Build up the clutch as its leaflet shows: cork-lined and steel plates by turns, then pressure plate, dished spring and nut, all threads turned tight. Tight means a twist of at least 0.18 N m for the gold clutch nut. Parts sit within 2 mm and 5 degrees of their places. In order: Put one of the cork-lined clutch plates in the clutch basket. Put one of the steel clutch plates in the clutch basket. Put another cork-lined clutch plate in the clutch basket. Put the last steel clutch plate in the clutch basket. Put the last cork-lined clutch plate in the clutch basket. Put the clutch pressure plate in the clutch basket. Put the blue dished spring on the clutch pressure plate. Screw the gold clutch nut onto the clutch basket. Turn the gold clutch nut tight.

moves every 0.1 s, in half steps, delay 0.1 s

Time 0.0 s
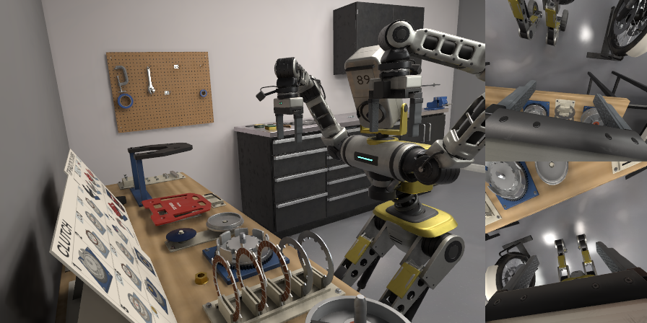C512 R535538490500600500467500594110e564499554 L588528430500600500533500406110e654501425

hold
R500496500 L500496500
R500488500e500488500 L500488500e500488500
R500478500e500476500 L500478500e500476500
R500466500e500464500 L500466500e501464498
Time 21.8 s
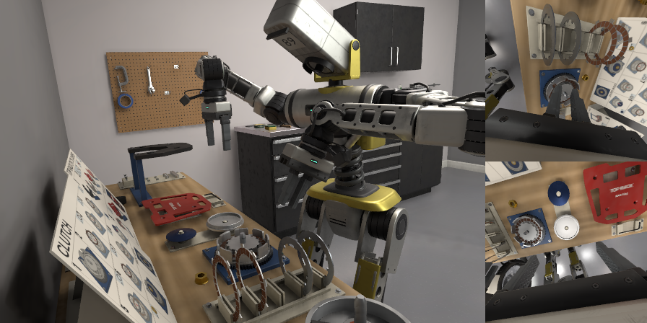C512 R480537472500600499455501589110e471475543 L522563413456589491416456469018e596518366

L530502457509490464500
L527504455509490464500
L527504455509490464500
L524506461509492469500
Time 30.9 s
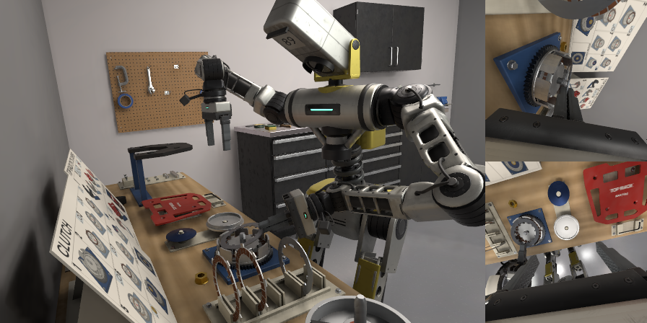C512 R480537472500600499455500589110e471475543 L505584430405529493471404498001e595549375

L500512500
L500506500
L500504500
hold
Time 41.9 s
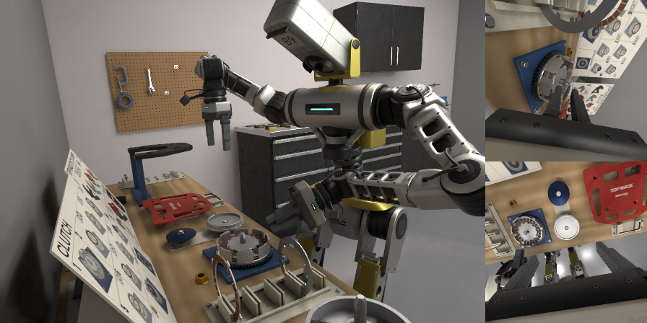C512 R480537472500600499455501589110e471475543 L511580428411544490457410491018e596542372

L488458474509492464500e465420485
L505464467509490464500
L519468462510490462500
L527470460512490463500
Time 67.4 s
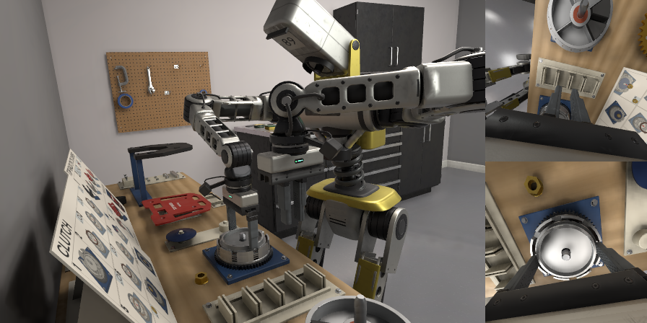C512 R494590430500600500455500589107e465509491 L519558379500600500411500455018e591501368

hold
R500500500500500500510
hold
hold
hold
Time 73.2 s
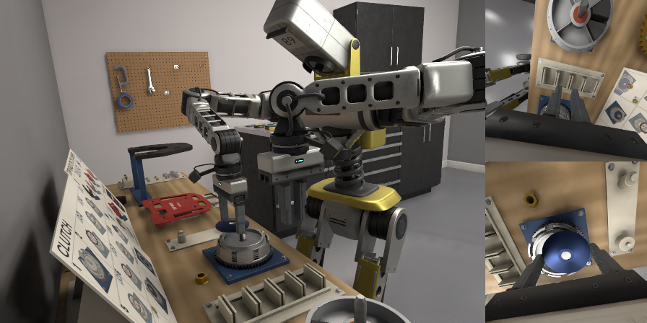C512 R490582432500600500455500589087e463504496 L519558379500600500411500455018e591501368

R516510490
R506508496
R500504500
hold
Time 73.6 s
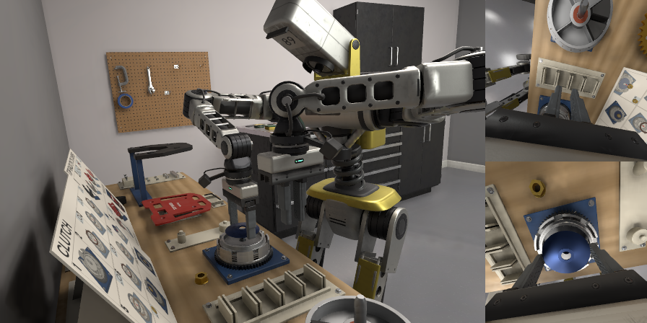C512 R494585430500600500455500589087e465506491 L519558379500600500411500455018e591501368

hold
R500504500
R500506500
R499510502
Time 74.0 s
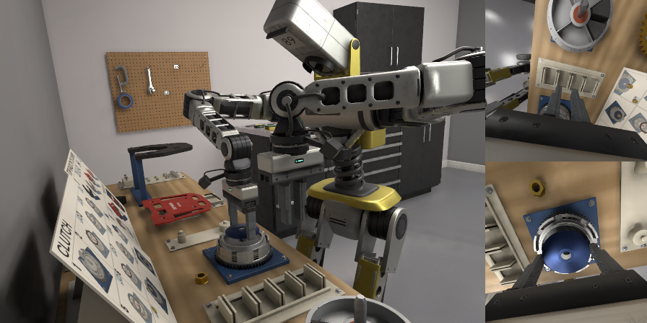C512 R494585430500600499455501589087e465506491 L519558379500600500411500455018e591501368

R499514502
R500512500
R501508498
R500504500
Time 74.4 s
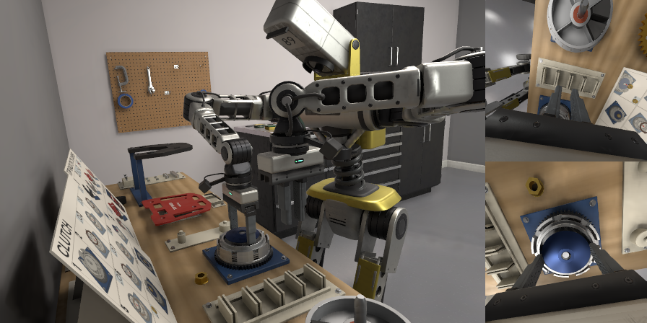C512 R494588430500600500455500589087e465507491 L519558379500600500411500455018e591501368

hold
hold
R500500500498500499510
R500500500498500499507
hold
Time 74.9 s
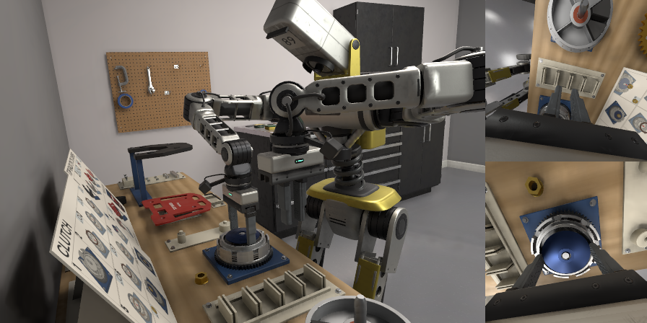C512 R494588430500600499455501589092e465508491 L519558379500600500411500455018e591501368

hold
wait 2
R498494499
R498482499500498500500
R489470490500496500500
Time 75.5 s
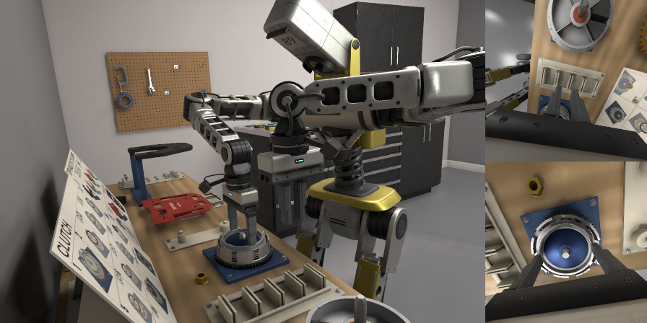C512 R494588430500600499455501589094e465508491 L519558379500600500411500455018e591501368

R474468476500494500500
R454474459500490500500
R436484445500488500500
R427496436502486501500
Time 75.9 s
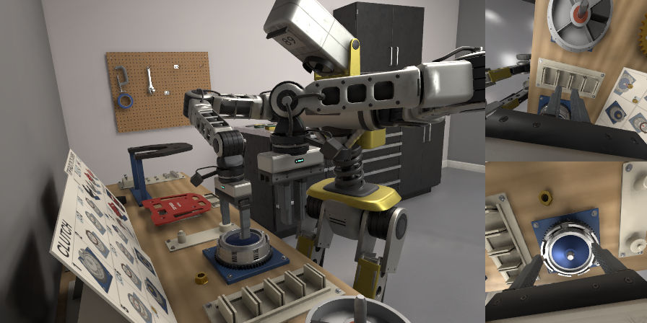C512 R489582425500600499451501587094e465506491 L519558379500600500411500455018e591501368

R425508436502486501500
R435518443500488500500
R448526456499490502500
R467526472499494502500
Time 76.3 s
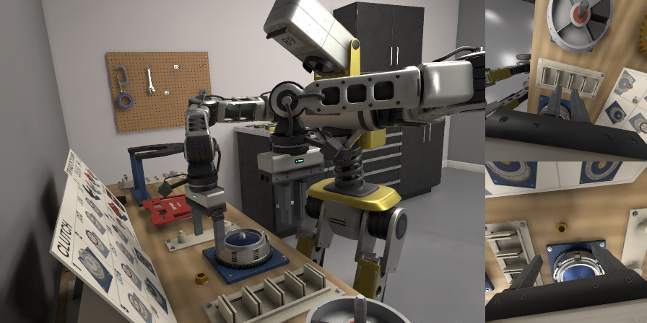C512 R474583412501600500443500582094e470511482 L519558379500600500411500455018e591501368

R485520486
R496512496497498501500
hold
hold
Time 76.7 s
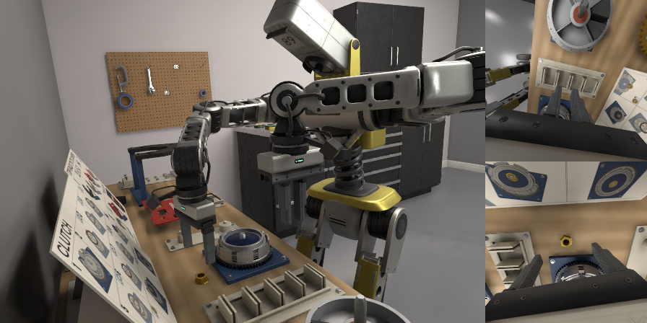C512 R469587408501600500440501580094e473515478 L519558379500600500411500455018e591501368

R500502500
hold
hold
hold
R500506500500500500460
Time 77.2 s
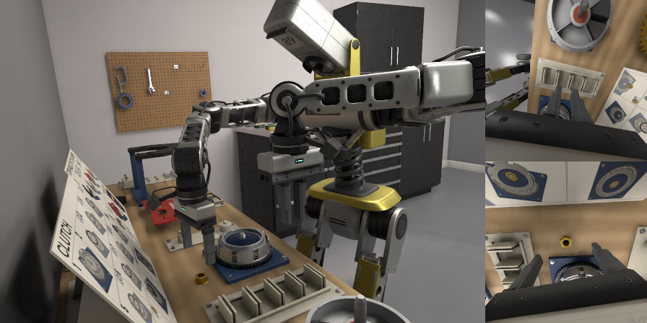C512 R469587408500600499440501580094e472515478 L519558379500600500411500455018e591501368

R501516498500500500460
R501528498500500500460
R501536498500500500480
R500542500
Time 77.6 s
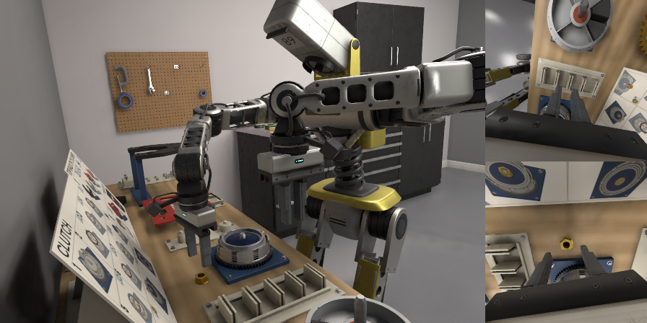C512 R469592408500600499440501580053e473517478 L519558379500600500411500455018e591501368

R499544502
R500538500
R500532500
R500522500
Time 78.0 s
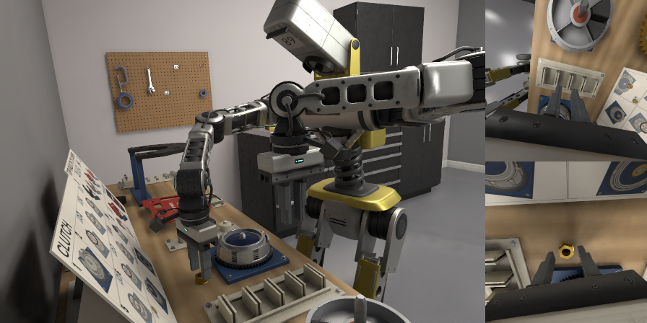C512 R469600408500600499440501580044e474522477 L519558379500600500411500455018e591501368

R500514500
hold
R500502500
hold
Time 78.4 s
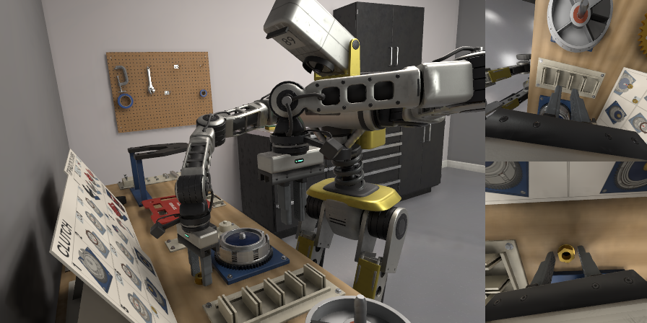C512 R469603408500600499440501580044e475524476 L519558379500600500411500455018e591501368

hold
R500500500500500500460
R500500500500500500460
R500500500500500500471
hold
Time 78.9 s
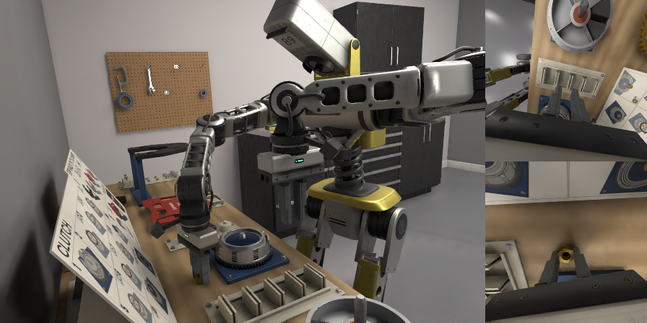C512 R469603408500600499440501580026e475524476 L519558379500600500411500455018e591501368

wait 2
R500488500500494500500
R500474500500488500500
R501456503500478500500
R506444505500470500500e487460507
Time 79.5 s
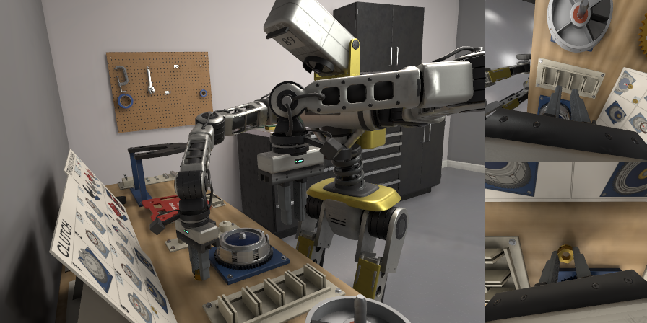C512 R469599408500600499435501576026e474523477 L519558379500600500411500455018e591501368

R516442513500466500500
R525446521500464500500
R531452527501464498500
R532456530503464499500
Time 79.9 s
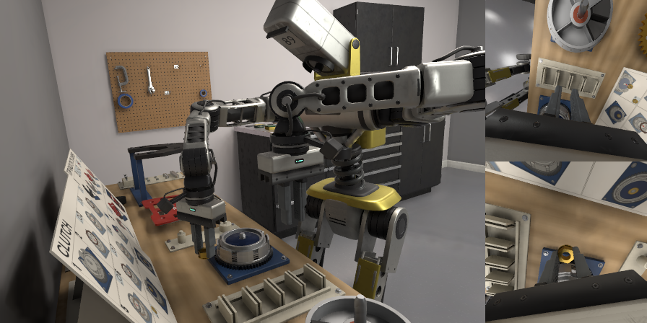C512 R473587411500600499418501557026e471514481 L519558379500600500411500455018e591500368

R536466531502464501500
R538476532500464500500
R538488532500464500500
R538496532501464498500
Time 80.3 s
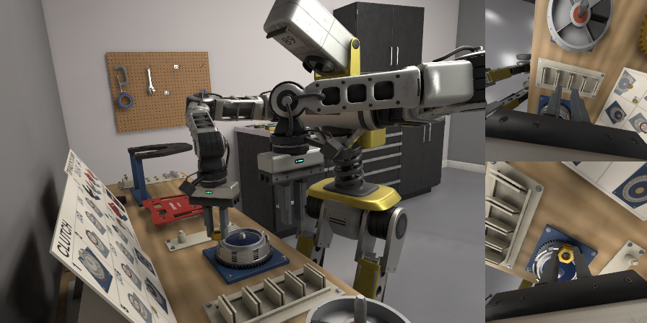C512 R481581418500600499405500533026e467508486 L519558379500600500411500455018e591500368

R538502532501464498500
R538502532500464500500
R538502532500464500500
R537502530500466500500
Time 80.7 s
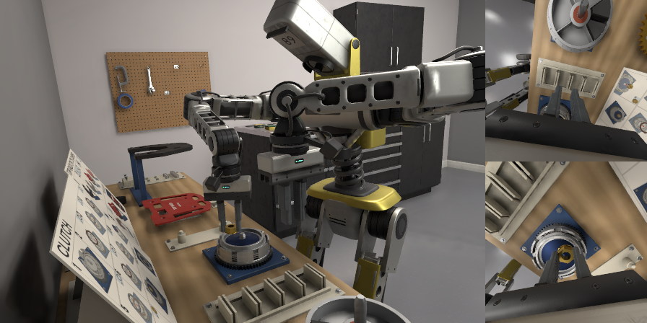C512 R489581425500600499400500506026e465507491 L519558379500600500411500455018e591500368

R527508522500474500500
R519512516500482500500
R509512509
R503508504503498499500
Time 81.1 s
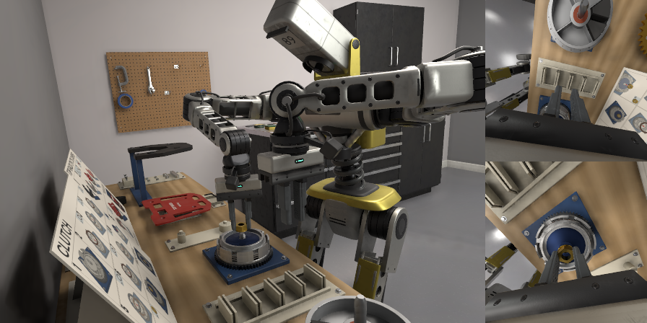C512 R494583430500600499401500488026e464508493 L519558379500600500411500455018e591500368

R500506500
R500504500500500500500
hold
R500500500
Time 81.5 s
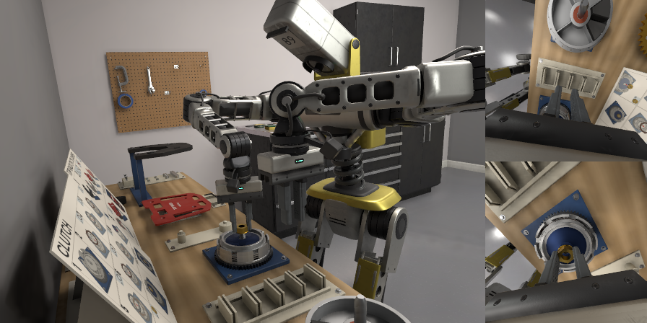C512 R494584430501600500401501488026e464508492 L519558379500600500411500455018e591500368

hold
hold
R500500500500494500500
R500502500500490500500
R500506500500486500500
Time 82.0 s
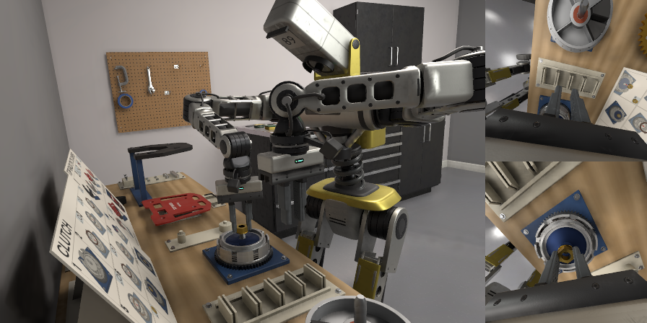C512 R494584430501600500401501485026e464508492 L519558379500600500411500455018e591500368

R501510498500484500500
R501512498500488500500
R500512500
R500508500500498500500e502498496
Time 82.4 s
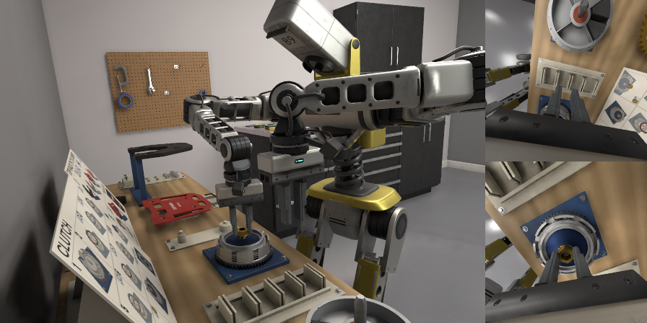C512 R494586430501600500403501476026e464510492 L519558379500600500411500455018e591500368

R500504500500506500500e502496496
R500504500500546500500e502498496
R500504500500586500500
R500504500500606500500
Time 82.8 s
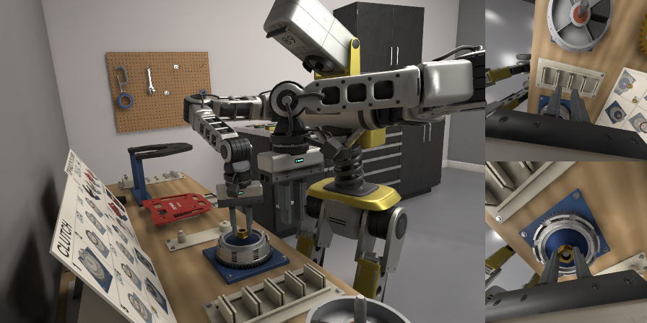C512 R494587430501600500400501498026e464509492 L519558379500600500411500455018e591500368

R500504500500612500500
R500504500500612500500
R500504500500612500500e502496496
R500504500500612500500
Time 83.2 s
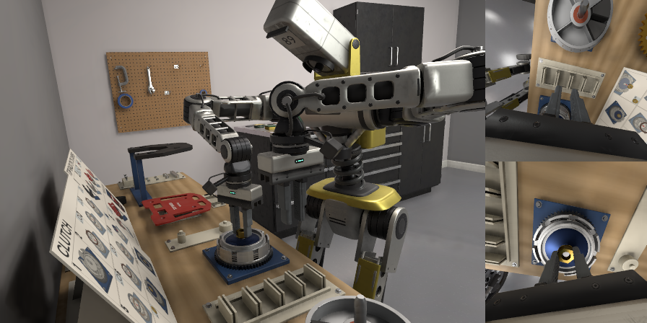C512 R494587430500600499429501571026e464509492 L519558379500600500411500455018e591500368

R500504500500612500500
R500504500500612500500
R500504500500612500500e502496496
R500504500500612500500
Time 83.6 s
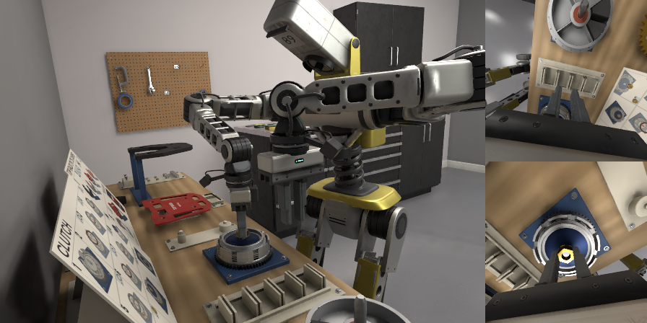C512 R494587430500600499504501600026e464509492 L519558379500600500411500455018e591500368

R500504500500612500500
R500504500500612500500e504494497
R500504500500612500500 Le502502501
R500504500500610500500
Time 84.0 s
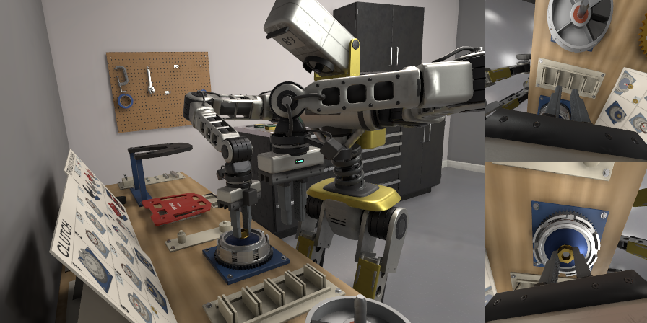C512 R494587430500600500568501573026e465507491 L519558379500600500411500455018e591501368

R500504500500610500500
R500504500500610500500
R500504500500612500500
R500504500500612500500
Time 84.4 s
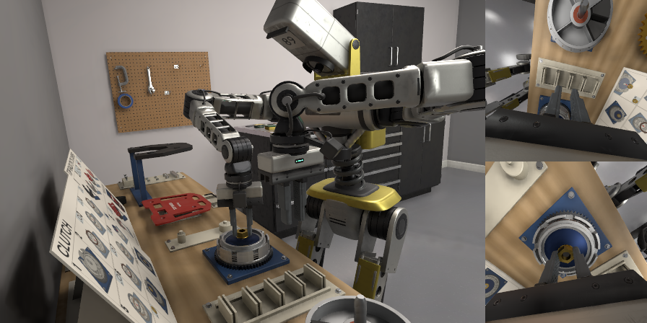C512 R494587430499600500600501490026e465506490 L519558379500600500411500455018e591500368

R500504500500610500500
R500504500500610500500
R500504500500612500500
R500504500500612500500e502496496
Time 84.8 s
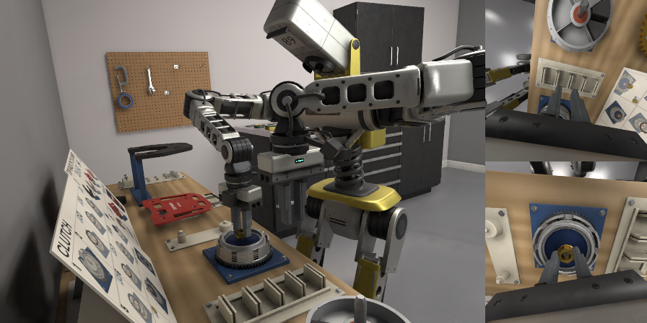C512 R494587430500600501561501421026e465506490 L519558379500600500411500455018e591500368

R500504500500610500500
R500504500500610500500
R500504500500612500500e504490497
R500504500500612500500
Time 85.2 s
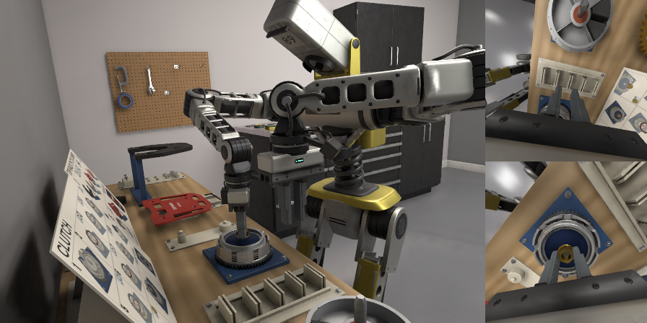C512 R494587430500600500484501401026e466505490 L519558379500600500411500455018e591500368

R500504500500604500500
R500504500500566500500
hold
hold
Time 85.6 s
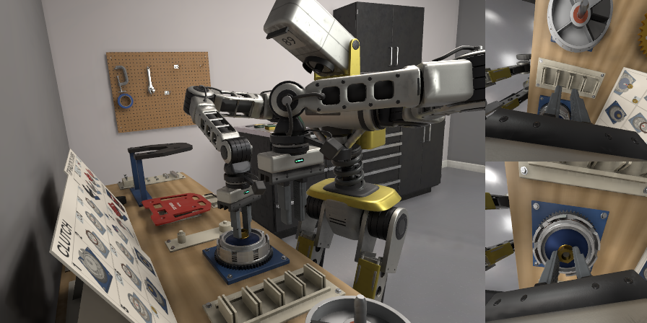C512 R494587430500600500431501428026e466503490 L519558379500600500411500455018e591500368

R500504500500500500500
R500504500500500500512
hold
R500502500500492500500
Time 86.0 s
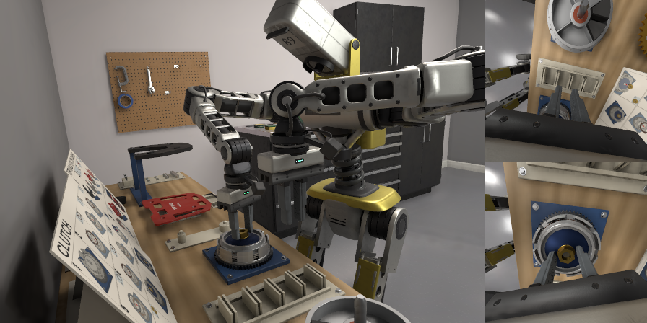C512 R494587430501600500431501428038e466503490 L519558379500600500411500455018e591500368

R500498500500456500500
R500498500500416500500
R500500500500396500500
R500500500500392500500
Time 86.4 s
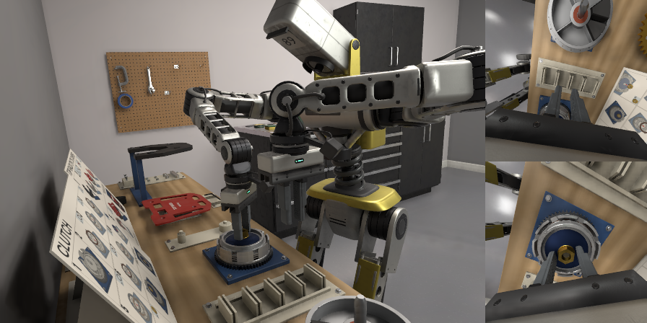C512 R494587430500600501466501406038e466504490 L519558379500600500411500455018e591500368

R498500499500390500500
R498500499500390500500e499500502
R500500500500392500500
R502500501500392500500
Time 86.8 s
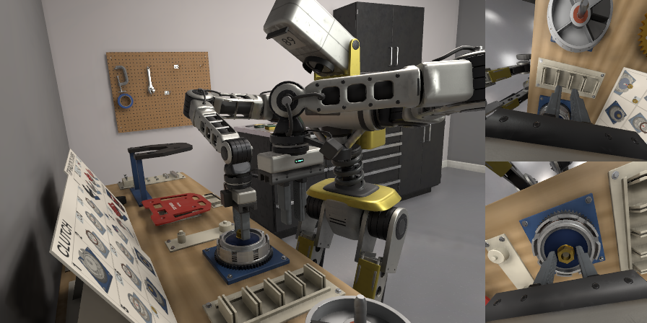C512 R494587430500600501545501411038e466505490 L519558379500600500411500455018e591500368

R500500500500392500500
R500500500500392500500
R500500500500392500500
R500500500500390500500e499500502
